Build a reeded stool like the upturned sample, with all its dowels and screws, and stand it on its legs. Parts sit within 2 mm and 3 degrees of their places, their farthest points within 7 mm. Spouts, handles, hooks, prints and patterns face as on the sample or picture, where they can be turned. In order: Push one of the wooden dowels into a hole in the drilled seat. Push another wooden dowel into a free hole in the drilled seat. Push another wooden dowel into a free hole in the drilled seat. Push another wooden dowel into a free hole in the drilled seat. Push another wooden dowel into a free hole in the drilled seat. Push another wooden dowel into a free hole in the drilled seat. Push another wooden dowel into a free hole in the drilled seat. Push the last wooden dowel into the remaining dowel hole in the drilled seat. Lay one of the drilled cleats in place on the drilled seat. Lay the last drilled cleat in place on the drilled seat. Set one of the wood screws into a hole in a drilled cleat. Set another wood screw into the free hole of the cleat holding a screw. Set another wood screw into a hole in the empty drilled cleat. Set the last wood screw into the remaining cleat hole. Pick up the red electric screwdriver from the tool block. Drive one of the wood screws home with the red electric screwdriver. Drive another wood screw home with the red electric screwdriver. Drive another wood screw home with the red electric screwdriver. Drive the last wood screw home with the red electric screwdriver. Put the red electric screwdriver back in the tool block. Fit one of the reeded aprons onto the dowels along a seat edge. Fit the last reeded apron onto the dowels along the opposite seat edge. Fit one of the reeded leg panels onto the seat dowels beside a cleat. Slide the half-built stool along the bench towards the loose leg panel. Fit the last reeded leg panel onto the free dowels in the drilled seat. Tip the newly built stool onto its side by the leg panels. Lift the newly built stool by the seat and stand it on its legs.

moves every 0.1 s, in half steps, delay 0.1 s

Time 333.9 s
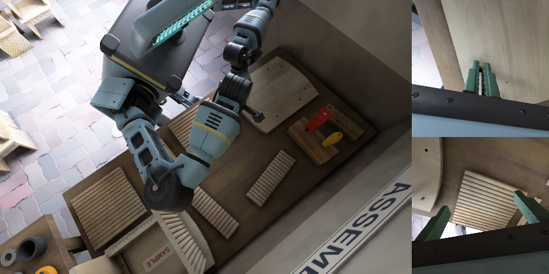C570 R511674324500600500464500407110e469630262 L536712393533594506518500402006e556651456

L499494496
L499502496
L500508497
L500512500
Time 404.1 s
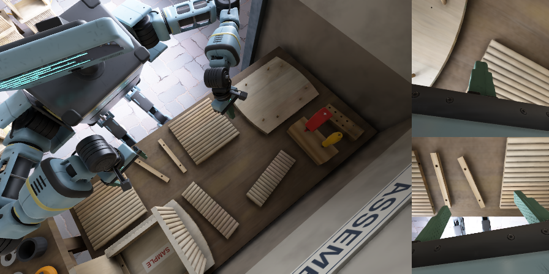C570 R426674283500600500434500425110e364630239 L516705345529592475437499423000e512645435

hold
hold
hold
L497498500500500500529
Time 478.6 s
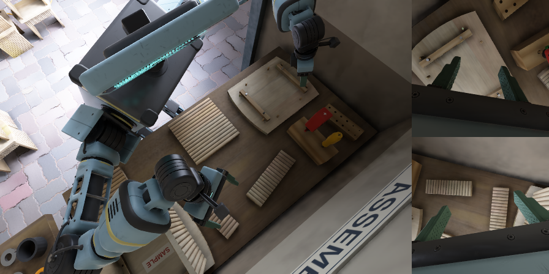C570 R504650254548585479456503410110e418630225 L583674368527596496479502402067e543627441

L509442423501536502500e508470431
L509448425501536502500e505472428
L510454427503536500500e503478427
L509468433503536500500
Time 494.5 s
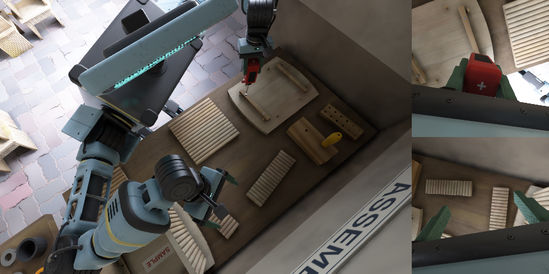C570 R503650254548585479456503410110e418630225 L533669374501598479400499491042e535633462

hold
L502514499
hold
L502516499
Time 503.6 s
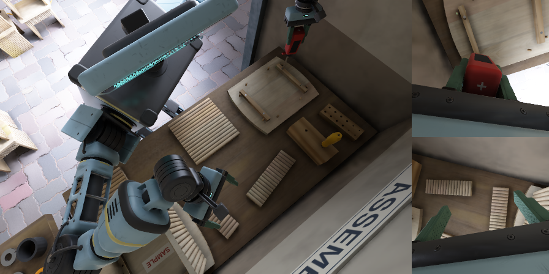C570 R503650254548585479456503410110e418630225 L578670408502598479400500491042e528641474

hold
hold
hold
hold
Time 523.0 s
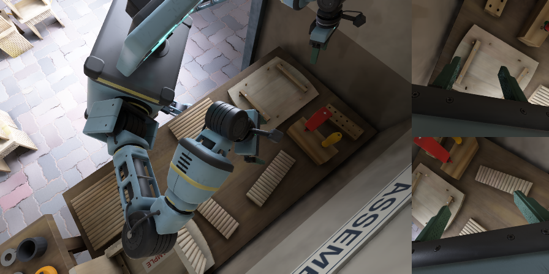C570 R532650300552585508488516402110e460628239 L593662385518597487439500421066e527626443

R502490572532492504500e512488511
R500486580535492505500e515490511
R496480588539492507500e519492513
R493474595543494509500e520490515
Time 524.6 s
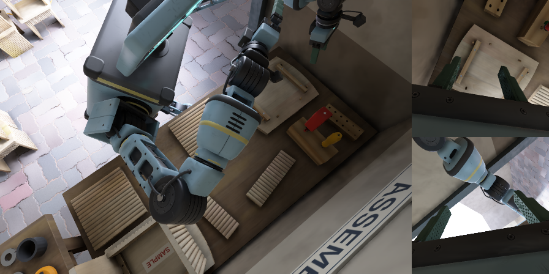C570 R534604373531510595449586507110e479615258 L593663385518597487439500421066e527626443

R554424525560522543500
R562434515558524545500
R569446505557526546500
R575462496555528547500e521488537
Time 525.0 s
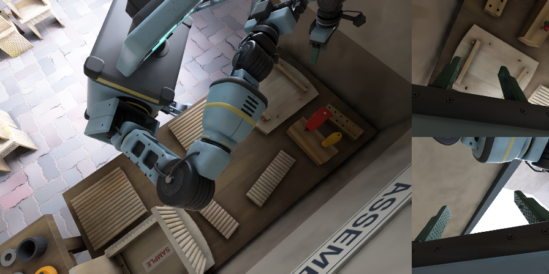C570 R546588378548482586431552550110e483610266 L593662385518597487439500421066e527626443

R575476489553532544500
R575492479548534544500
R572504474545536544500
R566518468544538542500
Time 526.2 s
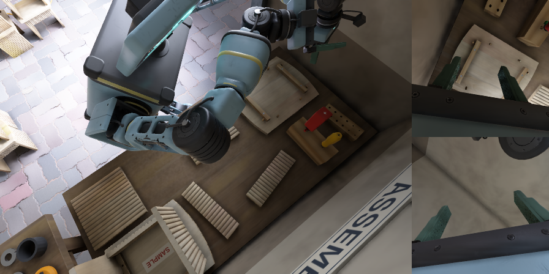C570 R579604358600504499503443582110e491603290 L593662385518597487439500421066e527626443

R486548466513536522500e505492531
R483544468509534520500e503492529
R479540471507532517500e502494528
R477536474506530515500e503496525
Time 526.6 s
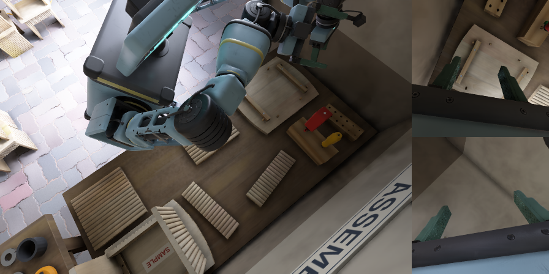C570 R576614351594521475533439572110e492601296 L593662385518597487439500421066e527626443

R476530480505526514500e502496523
R477524482502522510500e501496519
R480520485501520509500e502498516
R484514487500516507500e500498514
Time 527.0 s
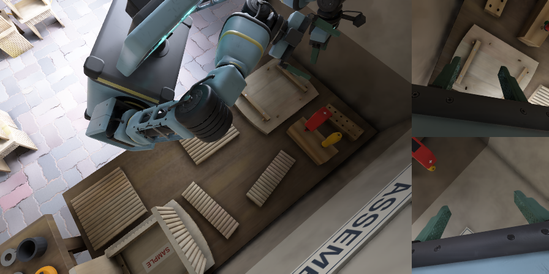C570 R571621346586530458551440562110e492600300 L593662385518597487439500421066e527626443

R486512490500512507500
R488508494501508504500
R493504497501506502500
hold
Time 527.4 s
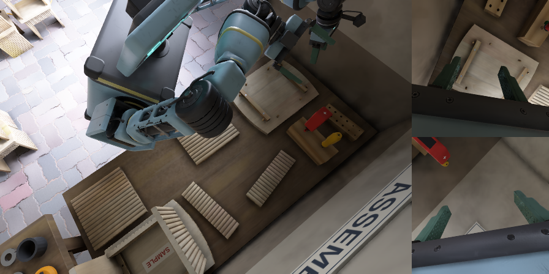C570 R568623345581534452559442557110e492600302 L593662385518597486439500421066e527626443

hold
hold
R501518484507504503478
R501538470512508506500
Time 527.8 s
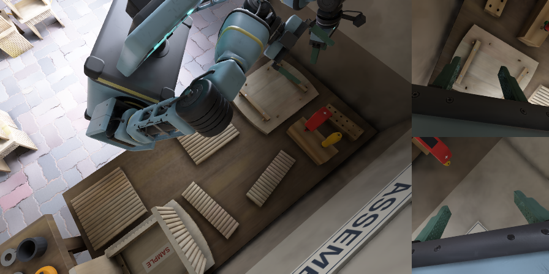C570 R568623344580535451559442556110e493601301 L593662385518597486439500421066e527626443

R502558457519512509500
R503572449525516512500e513532459
R502576447528518512500e512534458
R502576450526520513500e514540461
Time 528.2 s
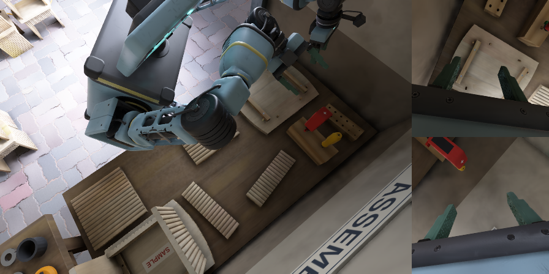C570 R568637334572548450569439540088e495608292 L593663385518597486439500421066e527626443

R501574453525520514500e512542462
R502572454525520514500e508538463
R502568457528520515500e505534465
R500566458526522516500e505536469
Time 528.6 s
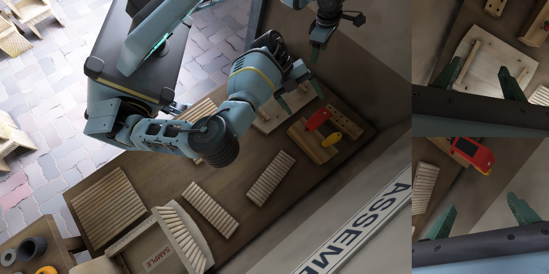C570 R568653324558565451579441517088e497616285 L593662385518597486439500421066e527626443

R498564460525522514500
R499564464525522514500
R497562465523522516500
R499560467523522516500
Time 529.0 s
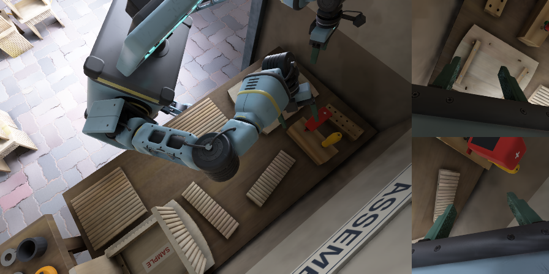C570 R568667316542579457586450492088e498625278 L593663385518597486439500421066e527626443

R498558470525522514500
R497558471525522514500
R497556471523520516500
R495554469523520516500e495528479
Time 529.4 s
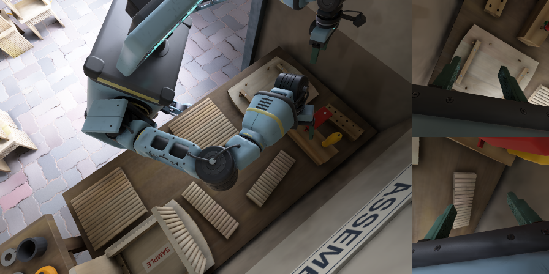C570 R567680309526590466588463469088e498634273 L593662385518597486439500421066e527626443

R495554472523522516500
R495552472525522514500
R495550472525522514500
R492552471524522513500
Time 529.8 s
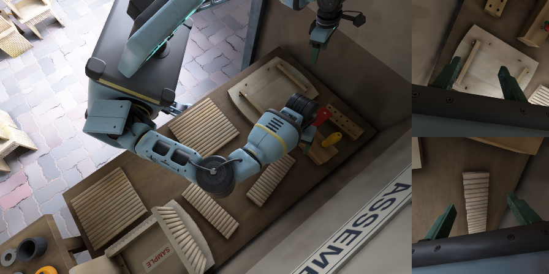C570 R566692303511597481584480450088e497641269 L593662385518597486439500421066e527626443

R492546474522520511500
R493540476520516511500
R495532482516512508500
R496522488511510505500
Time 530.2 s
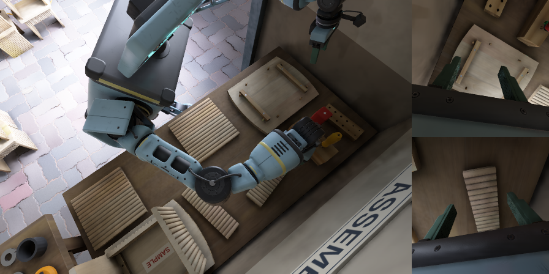C570 R565701297501600496577496437088e495648265 L593662385518597486439500421066e527626443

R497510492506506501500
R499504498503502500500
hold
hold
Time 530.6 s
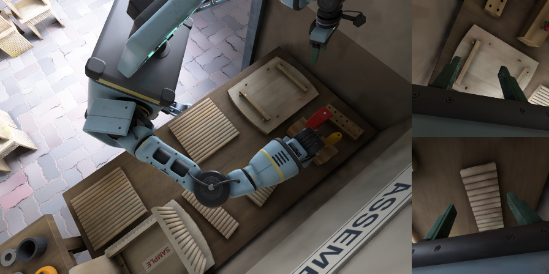C570 R564703296500600500575500434088e495649264 L593662385518597486439500421066e527626443

R500522497
R501544494
R501562492500502500500
R503564493
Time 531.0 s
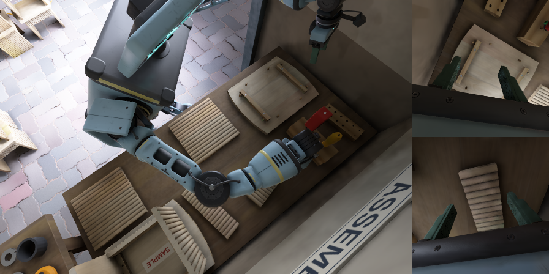C570 R564710295500600500575500434088e495653264 L593662385518597486439500421066e527626443

R502554496
R500538500
R500520500
hold
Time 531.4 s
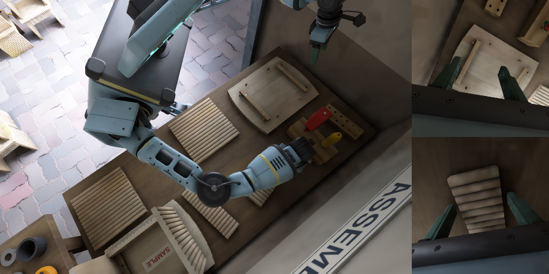C570 R564720294500600500574500433088e495658264 L593662385518597487439500421066e527626443

hold
R500500500500500500460
R500500500500500500460
R500500500500500500460
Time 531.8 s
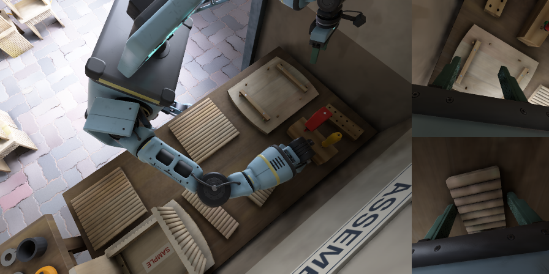C570 R565720294500600500574500433078e495658264 L593662385518597486439500421066e527626443

R500500500500500500460
R500500500500500500490
R500500500500500500490
R500500500500500500490
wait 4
R500476500 L497500502500508497472
R498452504500498500500e500470497 L491498504500516493500
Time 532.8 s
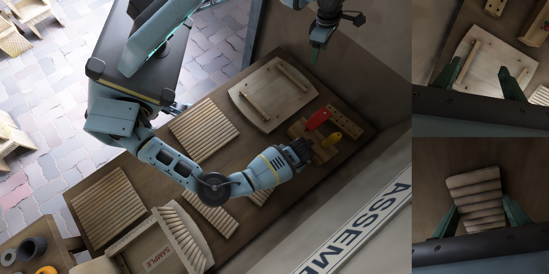C570 R565720294500600500574500433071e495657264 L593663385518597486439500421066e527627443

R493434517502490496500 L484496509499524488500
R486430532501482492500 L481494508500530486500
R479438544505474489500 L480494509500532483500
R476450553506468488500 L479496508500534483500
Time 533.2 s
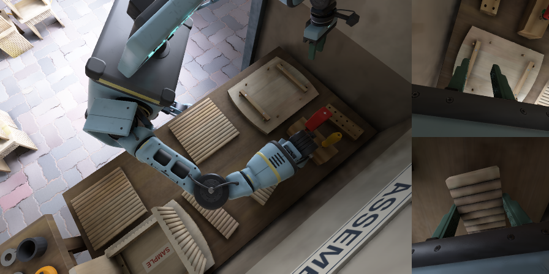C570 R563706299505600502580497441071e493650261 L590662386524596482425506434038e526627453

R475456559508468487500 L480496509500534483500
R476458563507468485500 L480496509500534486500
R474460564508466487500e494484495 L480494509500534486500e487502541
R473462566508468487500e495482496 L479496508500534483500
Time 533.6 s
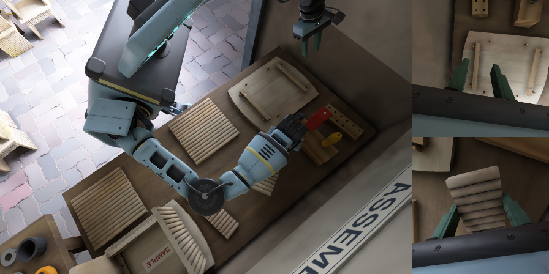C570 R557697313514599509592491462071e491648259 L585661388529592475412516456038e523629463

R474464567508468487500 L479496508500534483500
R472468568508466487500 L479496508501534484500
R472472568509466489500 L480496509500532486500
R472470568509468489500 L479496508498532484500
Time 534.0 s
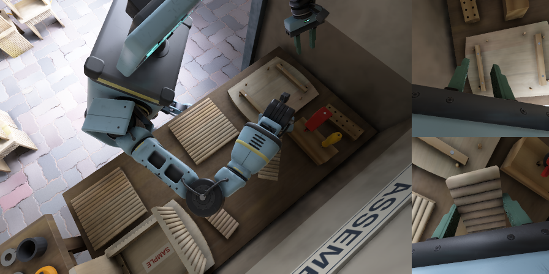C570 R552690328520596520597482485071e491646259 L580660390533588467406528480038e521631472

R472472568508468487500 L479496508500534483500
R469474568508466487500e510492515 L477496509501534484500
R471476567508466487500 L477494509501534484500
R472478564508468487500 L477496509498534484500
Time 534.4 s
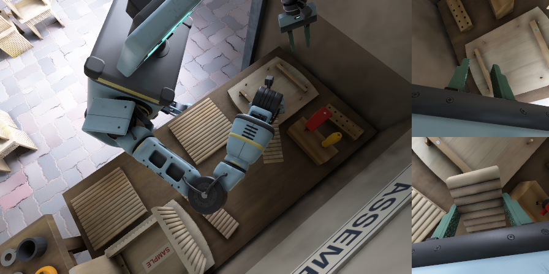C570 R546684343523592532596473508071e493646262 L576659392534584458408539504038e517634479

R470480562509468489500 L479496508498534484500
R471482560508468490500 L477496509501532484500
R471482557508468487500 L476494507501532484500
R470484555508466487500 L476496507501534484500
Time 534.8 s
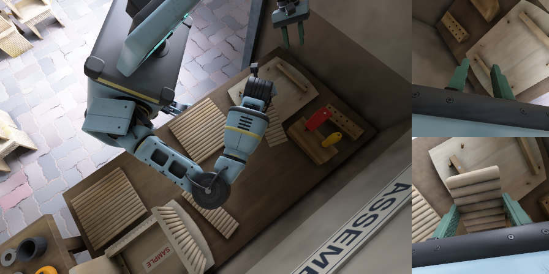C570 R540680356522588543589464529071e495647265 L571658393532580449417550526038e514637485

R472484551508466487500e511502516 L477496509500534483500
R473488548508468487500e510502515 L477496509498534484500e483508524
R473488546507468485500 L477496509500534486500
R473488541507466485500 L475494510500534483500
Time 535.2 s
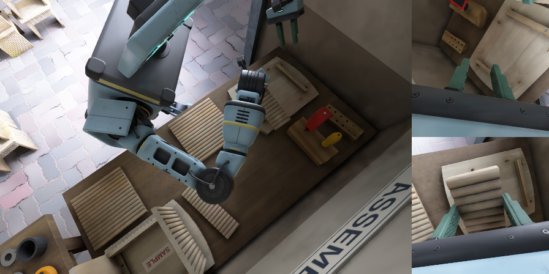C570 R534677367518583553574453547071e498648269 L566657395527576441433559545038e511639490

R475492537505466487500 L474498508501534484500
R475492534505468487500 L475496510501532484500
R476492529507468485500 L474496508501534484500
R476492524507468485500 L475496510500534483500
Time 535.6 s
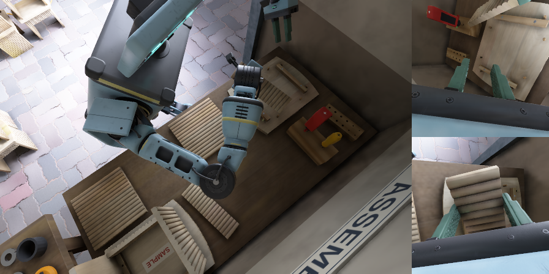C570 R528675376512579561555444562071e500652272 L560656397520574435454565560038e508643494

R477494519507468485500 L477498509498534484500
R477496516507468485500e501510502 L477498509500532486500
R478496513506468484500 L477498509501530487500e493502507
R479496508506468484500 L479496508501526487500
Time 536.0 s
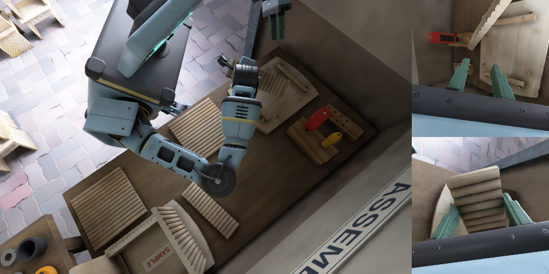C570 R523674380505574567532436570071e500654273 L555656399512571431478570568038e506645496

R481498504506470484500 L485496506500520490500
R483500500504472485500 L490502502500516493500
R485498496502474486500 L496510491
R487498495504476488500 L501522480
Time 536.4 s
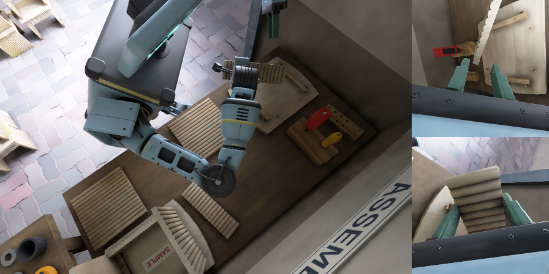C570 R519674381498572569508431572071e500658272 L552656400507571429493571570038e505646497

R489500495503480490500 L503530469
R493500497503486493500 L503534466
R496498498 L502530472
R497498500500498497500 L502520479
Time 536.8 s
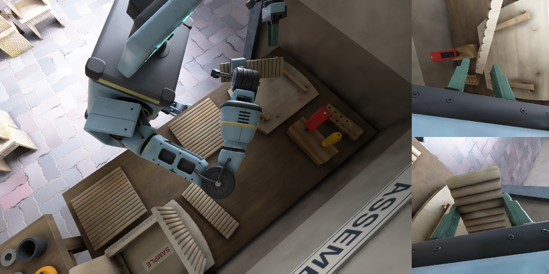C570 R517674380493571570494430571071e499660272 L552662394506571430493571570038e508648494

L502510489
hold
hold
L498500501
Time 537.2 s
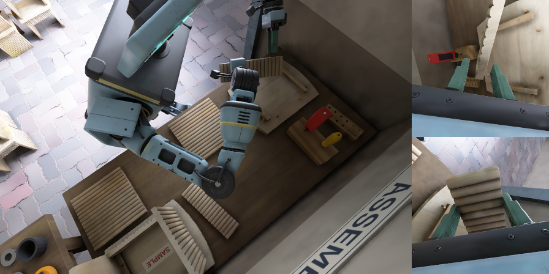C570 R516674380493571570493430571071e499660272 L552664392506571429493571570038e509648493

R502500499 L494500499
L476502497
L454504493501500502500e484488516
L427506490502500503500e481488518
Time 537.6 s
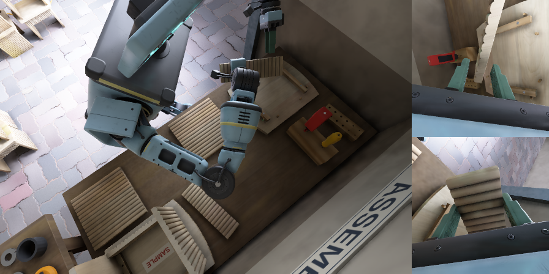C570 R517674380493571570494430571071e499660272 L547665391506571430493571571038e508647495

L414508485502498503500
L430522473502498503500
L460532464
L484538463
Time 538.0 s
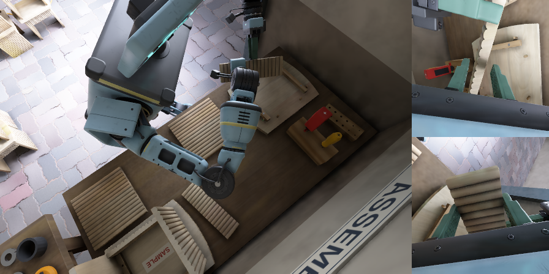C570 R517674380493571570494430571071e499660272 L533669386506572431490569572038e507648496

L497536465
R500498500502500499500 L503532469
L502526474
L501516484
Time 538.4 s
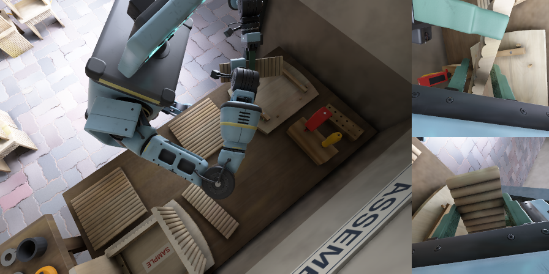C570 R517674380493571570493429570071e499660272 L533676379506572431490569572038e511650491

hold
hold
L501498502500500500462
R500500500
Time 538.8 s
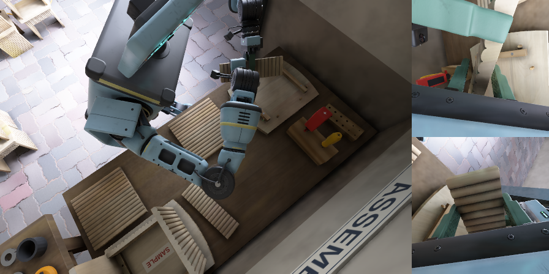C570 R517674380493571570493429570071e499660272 L533677379505572431491569571036e511650491

L500500500
hold
hold
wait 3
R500500500500500500521
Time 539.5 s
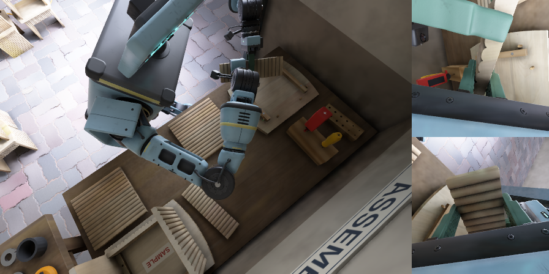C570 R517674380493571571494429570071e499660272 L533677379505572431491569571017e511651491

hold
hold
hold
hold
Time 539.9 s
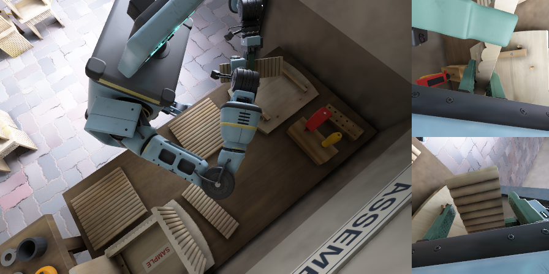C570 R517674380493571571494429570092e499660272 L533677379505572431491569572017e511651491

hold
R500492493
R502478479
R505462462e487476475
R506448449
R504450451 L510504500504498502500
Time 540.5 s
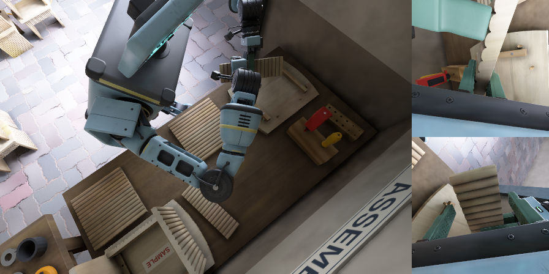C570 R517668374493571571494429570092e497656267 L533677379505572431491569572017e511650491

R502462462 L526510499510494503500e513486484
R503476476 L544518496516488506500
L559526493523484508500
L570532492525482512500
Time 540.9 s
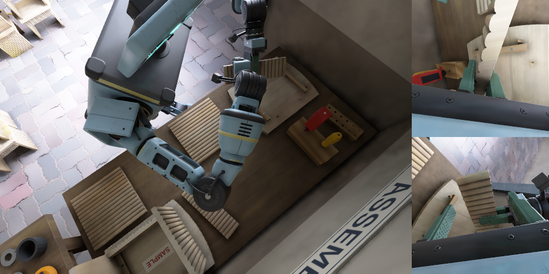C570 R518661367493571571494429570092e495654264 L540680378507578438484562577017e516648484

L576534493527480510500
L576534493529480509500
L575532492529480509500e534478427
L573532493529480509500
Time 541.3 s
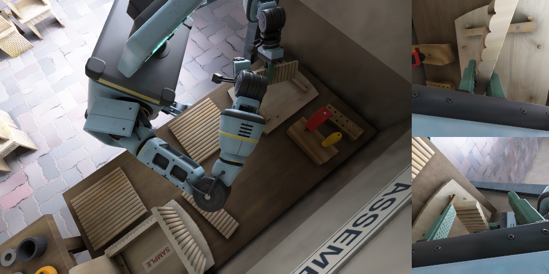C570 R518661367493571570494429570092e495654264 L556688376508590457468543585017e524645469

L574532494529480509500
L574534494529480509500
L576532493529480509500
L571530494529480509500
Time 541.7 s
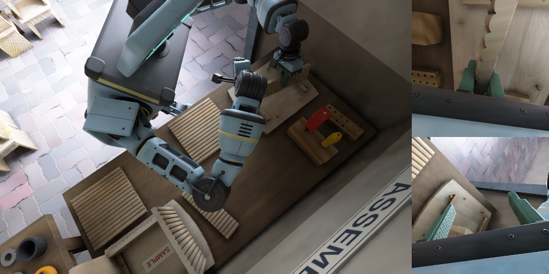C570 R518661367493571570494429570092e495654264 L572695375505598479453521586017e530644450

L564528494526482509500
L553524495522486507500
L539518497515488504500
L523510498510492503500
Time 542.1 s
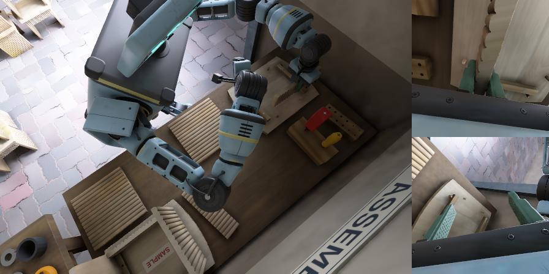C570 R518661367493571571494429570092e495654264 L585700373501600497442503581017e531646429

L510504500
L503500500502500499500
L500498500
hold
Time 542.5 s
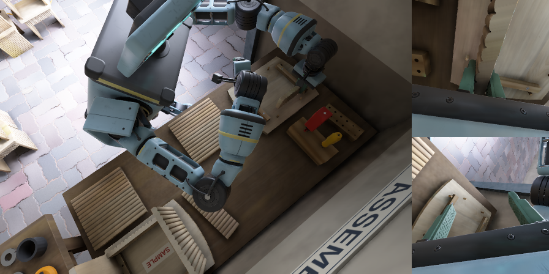C570 R518661367493571571494429570092e495654264 L587701374500600500440500580017e530646426

hold
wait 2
L500496500
hold
L499498498
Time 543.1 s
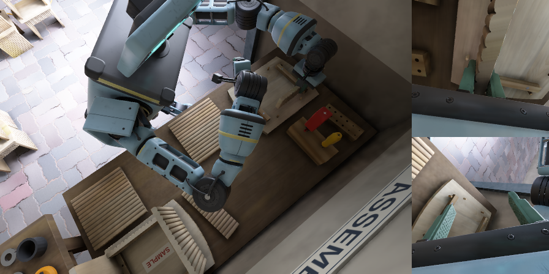C570 R518661367493571571494429570092e495654264 L587701373500600500440500580017e530646426

hold
L498500497
L490502482
L480504465
